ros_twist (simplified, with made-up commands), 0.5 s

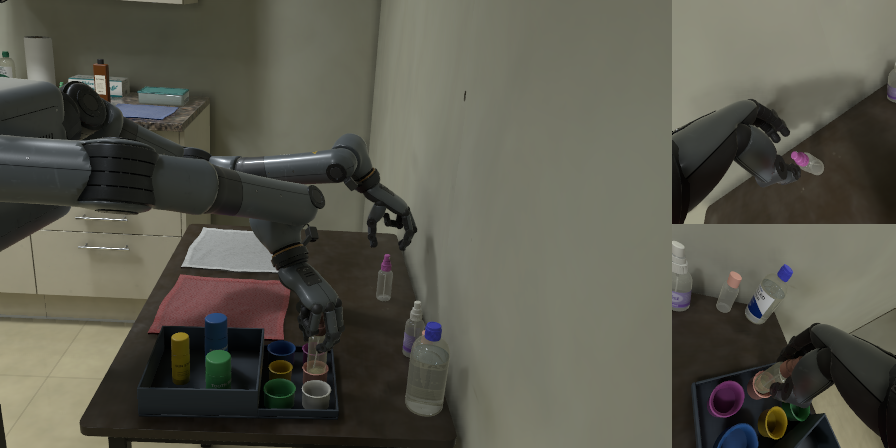R 603 84 844, 1 -5 -100, 82 -57 4, 26, tips 17 24 123, 25 68 124, 6 65 124, -14 43 56. L 686 456 893, -1 0 -100, -98 -19 1, 47, tips 17 -15 124, 26 -78 125, 6 -78 124, -13 -40 66. Base. Camera 771 -869 1420, -14 93 -35, 98 18 6

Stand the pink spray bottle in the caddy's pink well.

right_twist: {linear: {x: -0.001, y: -0.003, z: -0.026}, angular: {x: 0.00, y: 0.00, z: 0.00}}
right_gripper: {position: 0.011}
right_thumb: {thumb_x: 0.000, thumb_y: 0.000, thumb_z: 0.000}
right_index: {index_x: 0.000, index_y: 0.000, index_z: 0.000}
right_middle: {middle_x: 0.000, middle_y: 0.000, middle_z: 0.000}
right_ring: {ring_x: 0.000, ring_y: 0.000, ring_z: 0.000}
left_twist: {linear: {x: 0.000, y: 0.000, z: 0.000}, angular: {x: 0.00, y: 0.00, z: 0.00}}
left_gripper: {position: 0.046}
left_thumb: {thumb_x: 0.000, thumb_y: 0.000, thumb_z: 0.000}
left_index: {index_x: 0.000, index_y: 0.000, index_z: 0.000}
left_middle: {middle_x: 0.000, middle_y: 0.000, middle_z: 0.000}
left_ring: {ring_x: 0.000, ring_y: 0.000, ring_z: 0.000}
cmd_vel: {linear: {x: 0.000, y: 0.000}, angular: {z: 0.000}}
